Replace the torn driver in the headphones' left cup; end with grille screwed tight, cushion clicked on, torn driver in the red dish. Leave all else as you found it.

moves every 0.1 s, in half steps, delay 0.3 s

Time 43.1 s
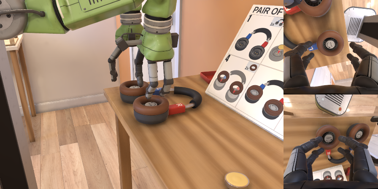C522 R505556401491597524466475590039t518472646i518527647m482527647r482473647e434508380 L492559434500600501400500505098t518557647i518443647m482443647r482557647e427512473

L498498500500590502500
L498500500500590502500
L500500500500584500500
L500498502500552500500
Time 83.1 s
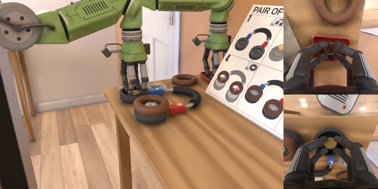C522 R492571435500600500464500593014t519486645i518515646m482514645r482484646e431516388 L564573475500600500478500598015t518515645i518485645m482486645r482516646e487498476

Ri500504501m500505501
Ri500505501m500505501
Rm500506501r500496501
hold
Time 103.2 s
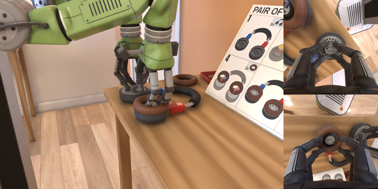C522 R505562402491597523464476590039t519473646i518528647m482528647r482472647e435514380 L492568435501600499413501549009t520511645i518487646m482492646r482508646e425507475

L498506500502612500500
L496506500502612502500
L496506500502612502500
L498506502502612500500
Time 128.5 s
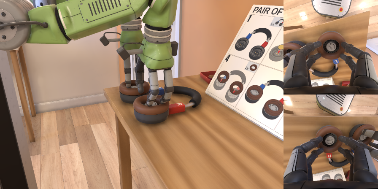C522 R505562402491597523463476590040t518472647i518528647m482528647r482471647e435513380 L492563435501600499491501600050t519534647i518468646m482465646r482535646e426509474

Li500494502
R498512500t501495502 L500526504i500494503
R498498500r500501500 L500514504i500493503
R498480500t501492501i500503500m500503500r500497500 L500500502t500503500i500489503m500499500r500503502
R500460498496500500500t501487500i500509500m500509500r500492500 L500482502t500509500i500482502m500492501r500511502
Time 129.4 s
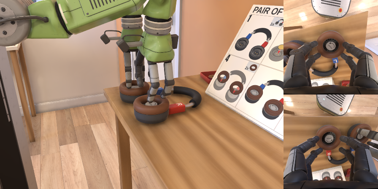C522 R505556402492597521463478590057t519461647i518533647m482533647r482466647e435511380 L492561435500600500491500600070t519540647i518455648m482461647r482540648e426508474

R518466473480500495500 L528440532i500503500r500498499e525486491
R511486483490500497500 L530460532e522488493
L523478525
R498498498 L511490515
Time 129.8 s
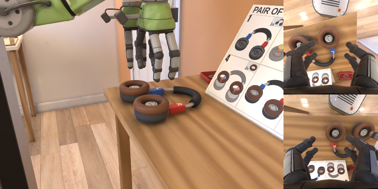C522 R508543397500600503463497593079t518452647i518547647m482547647r482453647e437507382 L495546438500600499491501600081t519548647i518451647m482452646r482549647e429506473

hold
hold
hold
hold
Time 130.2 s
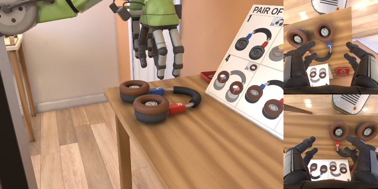C522 R509542395500600500463500593079t518452647i518548647m482548647r482453647e438506382 L499542443500600499491501600080t519548647i518452647m482452646r482547646e432503473

hold
R498502502
R498502502
hold
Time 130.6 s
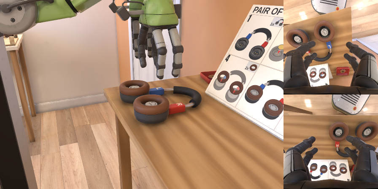C522 R509542395500600500463500593079t518452647i518548647m482548647r482453647e438506382 L499542443500600500491500600080t519548647i518452647m482452646r482547646e432503472

hold
L498500502
hold
hold
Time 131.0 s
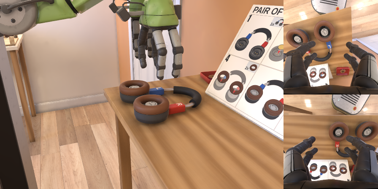C522 R509542395500600500463500593079t518452647i518548647m482548647r482453647e438506382 L499542443500600500491500600080t519548647i518452647m482452646r482547646e432503472

hold
hold
hold
hold
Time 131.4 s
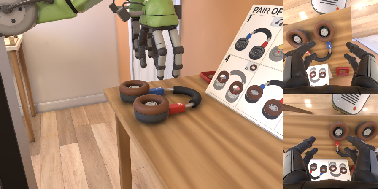C522 R509542395500600500463500593079t518452647i518548647m482548647r482453647e438506382 L499542443500600500491500600080t519548647i518452647m482452646r482547646e432503473

hold
hold
hold
hold
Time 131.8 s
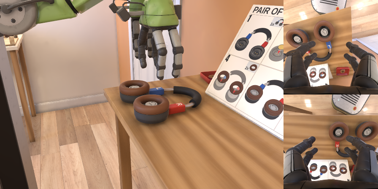C522 R509542395500600500463500593079t518452647i518548647m482548647r482453647e438506382 L499542443500600500491500600080t519548647i518452647m482452646r482547646e432503473

done
